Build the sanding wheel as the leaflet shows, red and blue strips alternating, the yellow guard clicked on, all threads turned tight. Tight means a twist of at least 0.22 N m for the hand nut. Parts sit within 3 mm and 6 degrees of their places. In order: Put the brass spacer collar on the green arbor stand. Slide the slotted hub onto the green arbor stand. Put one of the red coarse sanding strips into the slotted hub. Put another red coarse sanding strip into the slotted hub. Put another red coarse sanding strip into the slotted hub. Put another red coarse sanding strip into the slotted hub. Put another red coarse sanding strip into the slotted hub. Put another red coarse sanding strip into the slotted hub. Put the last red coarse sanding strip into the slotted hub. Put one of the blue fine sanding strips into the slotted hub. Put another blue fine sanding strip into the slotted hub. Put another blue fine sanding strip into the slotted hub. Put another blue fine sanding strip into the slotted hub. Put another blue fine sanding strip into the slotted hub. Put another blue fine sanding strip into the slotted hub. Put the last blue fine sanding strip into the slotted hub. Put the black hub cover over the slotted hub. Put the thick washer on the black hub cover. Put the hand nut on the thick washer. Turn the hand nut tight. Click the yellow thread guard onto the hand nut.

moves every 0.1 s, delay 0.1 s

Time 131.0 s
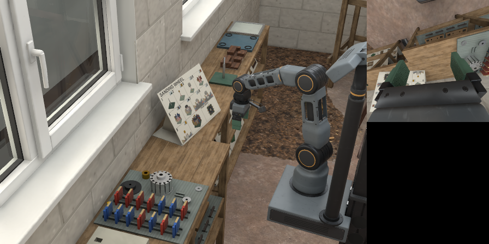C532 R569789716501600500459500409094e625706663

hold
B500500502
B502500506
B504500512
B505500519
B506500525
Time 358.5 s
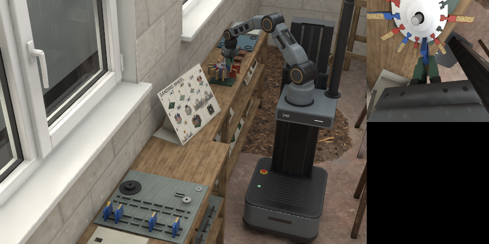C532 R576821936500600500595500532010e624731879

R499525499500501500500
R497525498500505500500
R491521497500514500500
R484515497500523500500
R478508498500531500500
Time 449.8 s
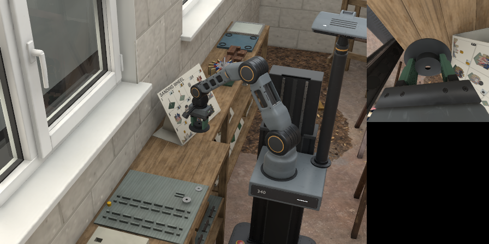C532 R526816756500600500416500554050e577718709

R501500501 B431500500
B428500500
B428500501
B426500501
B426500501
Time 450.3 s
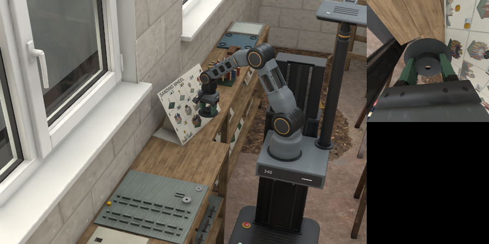C532 R538816791500600500416500554050e590718745

B425500500
B425500500
B427500500
B427500501
B431500501
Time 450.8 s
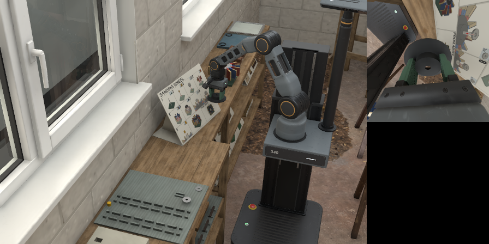C532 R551816829500600500415500553050e603718783

B434500500
B436500500
B439500500
B443500500
B447500500
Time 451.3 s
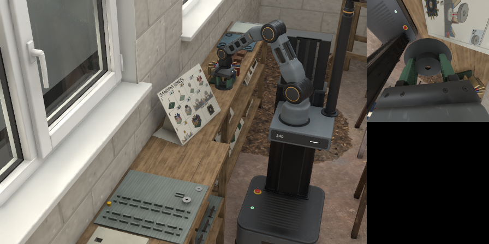C532 R563816862500600500415500553050e614718816

B452500501
B457500501
B463500500
B467500500
B472500500
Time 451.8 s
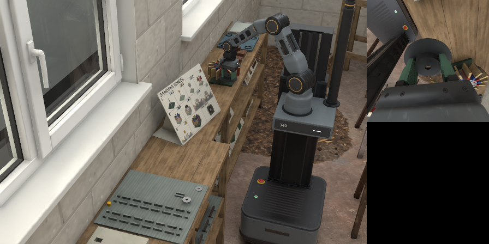C532 R571816886500600500415500553050e623718840

B479500500
B485500500
B490500500
hold
hold
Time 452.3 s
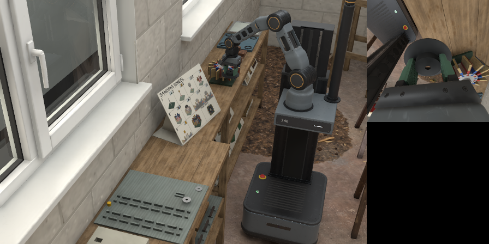C532 R574816896500600500415500553050e626718850

hold
hold
R500499502
R499498510
R498496522
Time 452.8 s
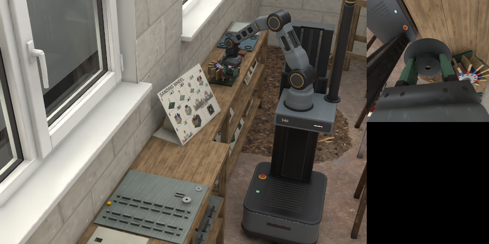C532 R574816896500600500415500553050e626718850

R497495538
R496493549501500500500
R496492556
R495491559
R495492560501500500500
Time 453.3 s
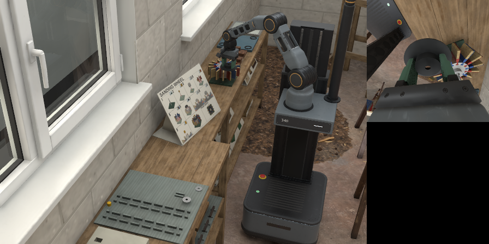C532 R572813917500600500415500553050e623726861

R495494560
R496498554
R496501546
R496504536
R497507527500500500500
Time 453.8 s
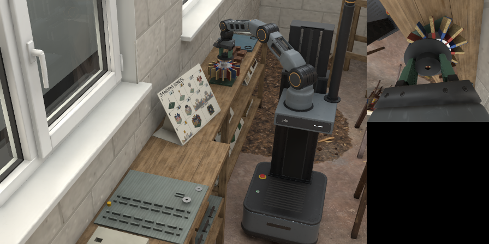C532 R570810947500600500415500553050e618748878

R498507516
hold
R500500500500500501500
hold
hold
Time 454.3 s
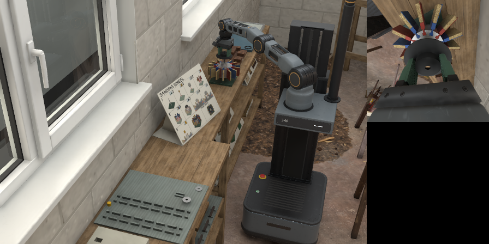C532 R569813955500600500415500553050e616763884

R500501500
R501509500
R501517500
R501517500
R500513500
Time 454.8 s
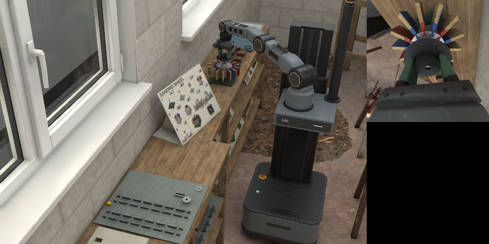C532 R569817955500600500415500553050e616763884

R500507500
hold
hold
hold
R500510500
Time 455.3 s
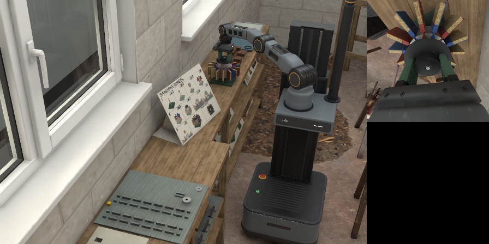C532 R569820955500600500415500553050e616764884

R500520500
R500522500
R500515500
R500508500
hold
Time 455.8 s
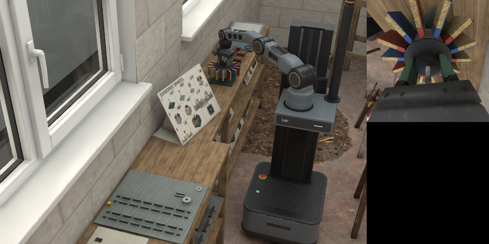C532 R569829955500600500415500553050e616766885

hold
R500501500500500500514
hold
hold
hold
hold
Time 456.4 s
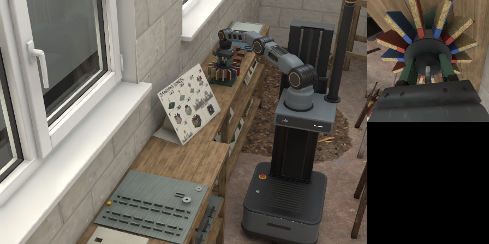C532 R569829955500600500415500553051e616767885

hold
hold
hold
R500487500
R500474499500500500484
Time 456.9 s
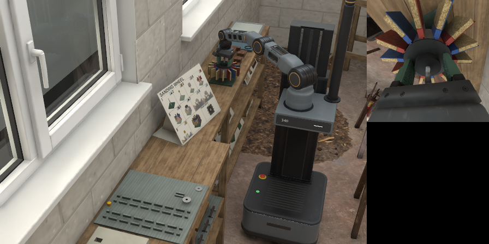C532 R569829955500600500415500553064e616767885

R499463496
R498461491
R497465480
R496474468
R494484453500499500500
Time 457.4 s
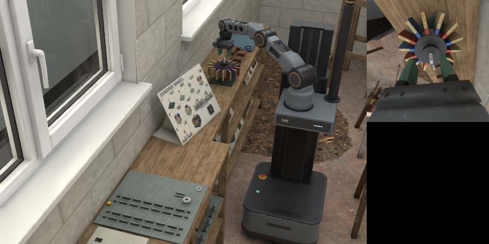C532 R568811948500600500415500553048e617754881

R492493442
R492500436499499500500
R492505436499499500500
R492509436499499500500
R492510435
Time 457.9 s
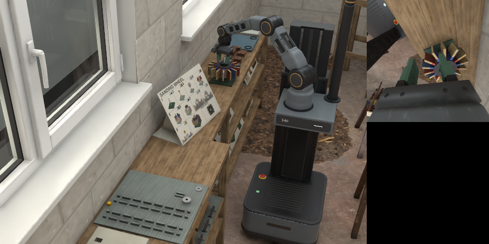C532 R564809917499600500414499552048e619729862

R492511436499499500500
R492512437
R492512436499499499500
R491512436
R491512436500498500500
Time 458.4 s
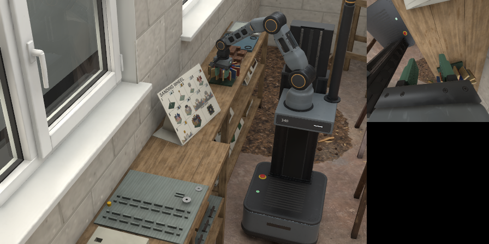C532 R560815882500600500414500550048e620719846

R491513436
R491513436499499500500
R491513437
R491513436499499500500
R490513435
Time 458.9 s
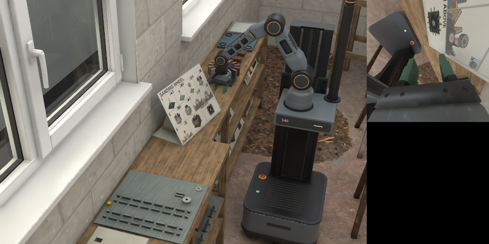C532 R556822849500600500413500549048e618717833

R490513436499499500500
R490514437499499500500
R490513436499499500500
R490513437499499500500
R490513436499499500500
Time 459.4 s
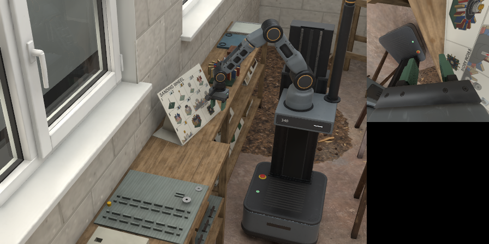C532 R551829814500600500412500547048e613720819

R490514435499499500500
R490513436499499500500
R490513436499499500500
R490513436
R490514436500499500500
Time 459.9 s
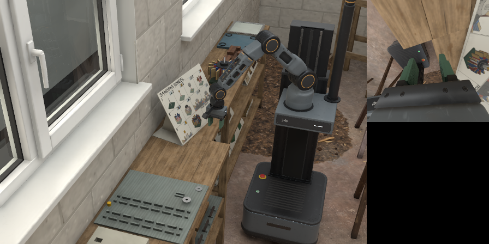C532 R546836780500600500411500545048e606728803

R490514436500498500500
R490514436
R490513436499499500500
R490513436
R491513440499499500500
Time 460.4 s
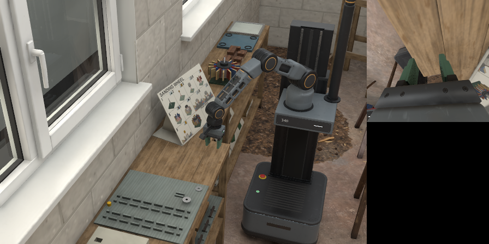C532 R542843746500600501410500543048e601744786

R491512444
R493510457
R495507472
R497503487499499500500
hold
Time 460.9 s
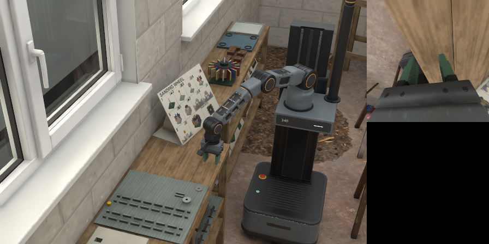C532 R538847724501600500409500542048e599765773

R499500499
hold
hold
hold
B508500500
B521500501
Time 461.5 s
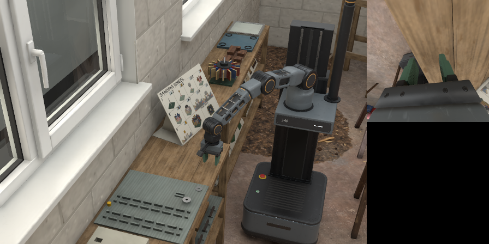C532 R538848723501600500409501542048e599767773

B536500501
R500502499 B548500501
B555500501
B558500501
B557500501
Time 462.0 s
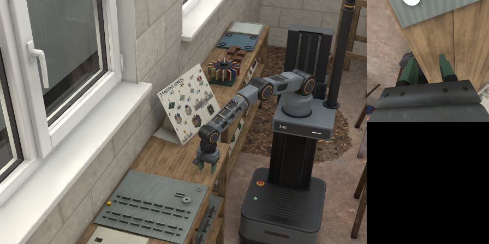C532 R532848704501600499409501542048e593767754

B551500501
B541500501
R500499501 B527500501
B513500500
hold
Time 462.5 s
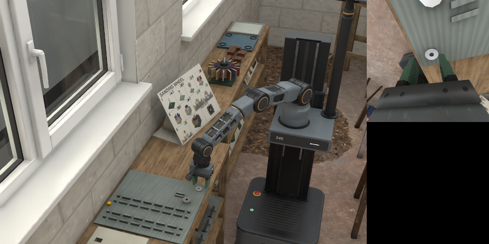C532 R524848680501600500409501541048e585767730

hold
hold
hold
R497506503
R494513505500500500460
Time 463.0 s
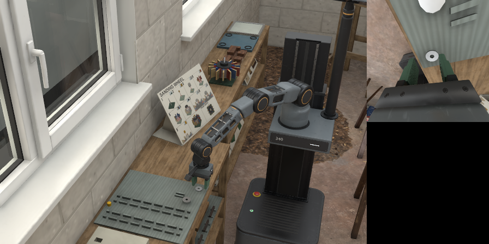C532 R524848680501600500409501541048e585767730

R495517504500501500460
R498515501500501500460
R500509500
R500503500500500500461
R500500500
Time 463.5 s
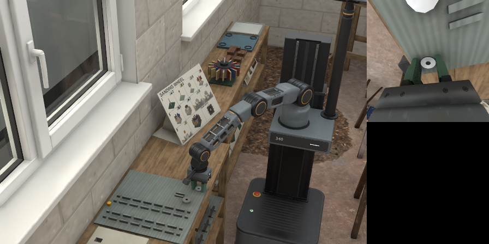C532 R522855681501600500409501542032e583772730

hold
hold
hold
R501492502
R501484507
R503480521
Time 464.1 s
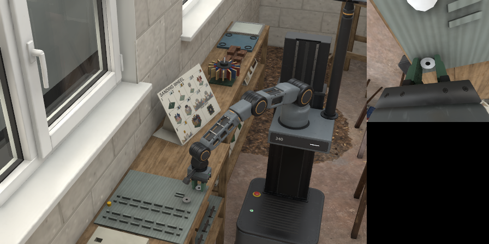C532 R522852682501600500409501542031e583771730

R506481536
R508482551
R509483560
R510485564
R511486565
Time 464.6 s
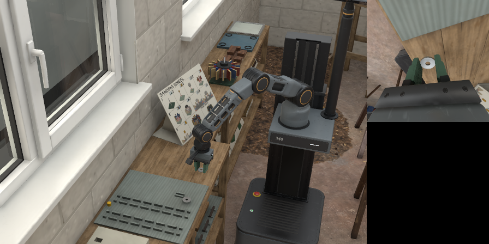C532 R526843706500600499409501542031e585747741

R511487566
R510488565
R510488565
R511488566
R510488566501500500500
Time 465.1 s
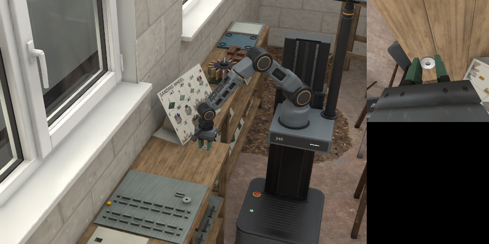C532 R532836741501600499409501542031e590730759

R510488566
R510488566
R510488566
R510488567
R510488567
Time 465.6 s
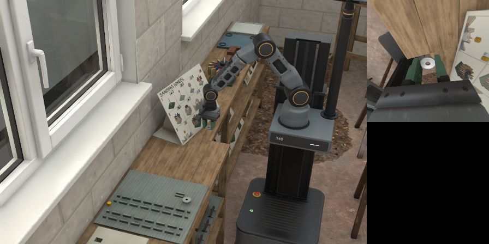C532 R538830776500600499409501542031e597721776

R510488566
R510488566
R510488567
R510488567
R510488566
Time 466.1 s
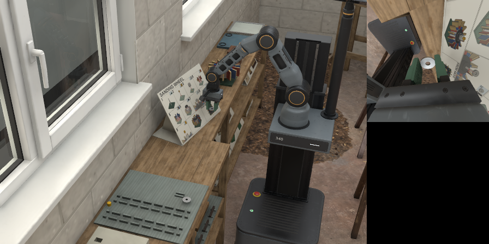C532 R544823811500600498409501542031e603717790

R509488566501500499500
R509488566
R509488567
R510489567
R509489567
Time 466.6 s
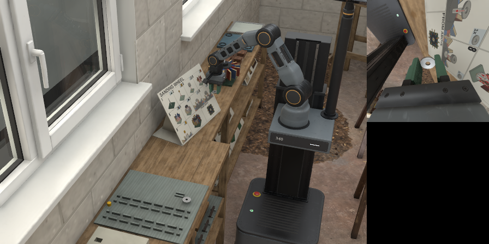C532 R549817846501600499409502542031e606720804

R508489566
R507490567
R505491567
R504491567
R502492563
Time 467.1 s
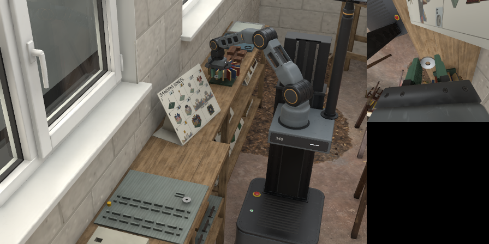C532 R553811881501600498409502542031e605730821

R501494559
R500496545
R499497532
R499498516
hold
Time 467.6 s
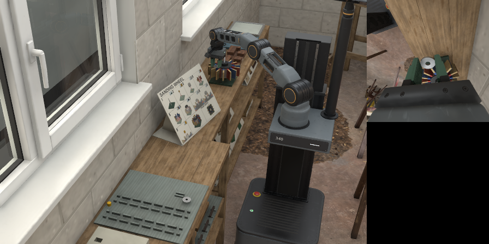C532 R553808905501600499409502542031e602751837

R500500501
hold
hold
hold
B494500500
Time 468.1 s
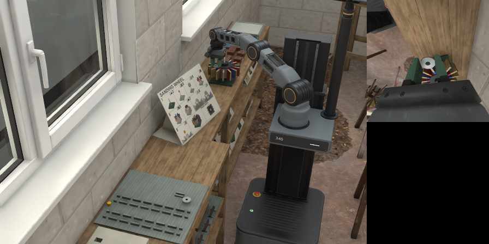C532 R553809906501600499409502542031e602754838

B482500501
B467500501
B455500500
B446500500
R500500500 B441500501
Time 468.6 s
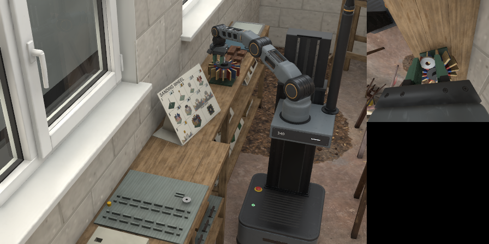C532 R558809920501600499409501542031e606754850

B439500501
B441500501
B447500501
B456500501
B468500501
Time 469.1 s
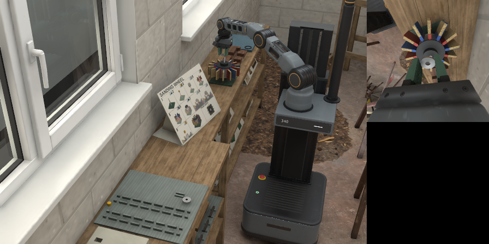C532 R567809949501600499409501542031e615754878

B483500500
hold
hold
hold
hold
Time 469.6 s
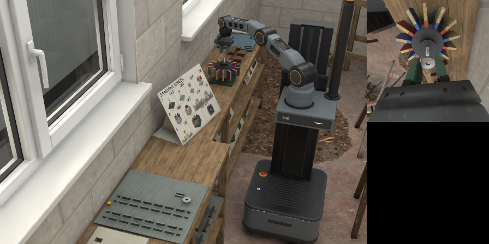C532 R569809955501600499409501542031e618754887

R501508500
R502516500
R502518501
R501515501
R500512500
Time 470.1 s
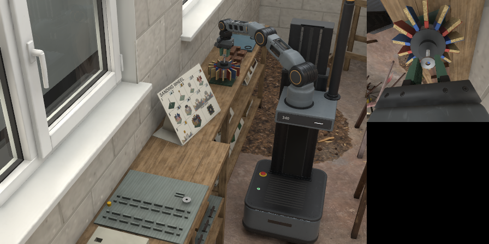C532 R570815955501600499409502542031e618754887

R500509500
R500505500
hold
hold
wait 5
R500508501
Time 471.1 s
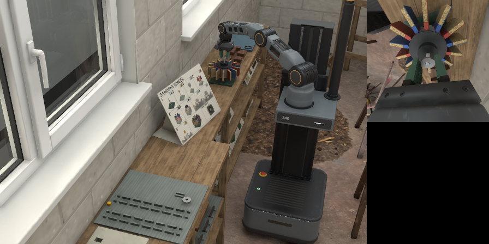C532 R570818955501600499409501542031e618755887

R500517501
R500519501
R500514501
R500507501
hold
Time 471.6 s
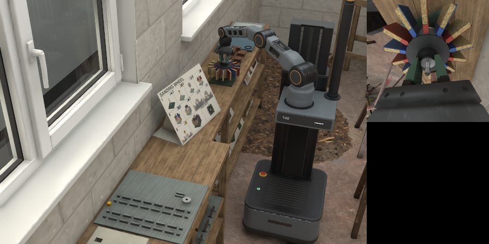C532 R570825955501600499409502542031e617758888

hold
R500501501500500500514
hold
hold
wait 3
R500500499
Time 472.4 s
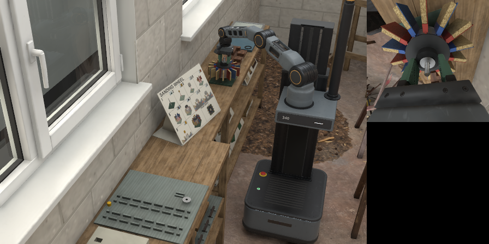C532 R570825955501600499409501542045e617758888

hold
hold
hold
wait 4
R500487499
R499475498500500500509
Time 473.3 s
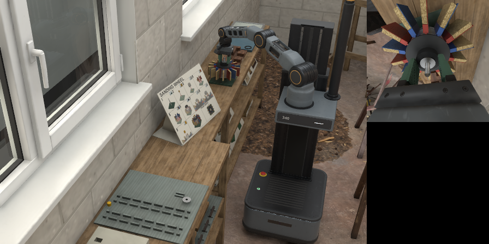C532 R570825955501600499409502542045e617758888

R499469492500499500500
R498471483500498500500
R495478467500496500500
R494487452500494500500
R492495439500493500500
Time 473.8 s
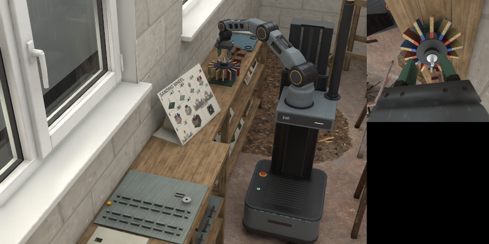C532 R568811945501600499407501538054e619745882

R492501434499492500500
R492506433499492500500
R492508433499492500500
R491509432500492500500
R491510433500492500500
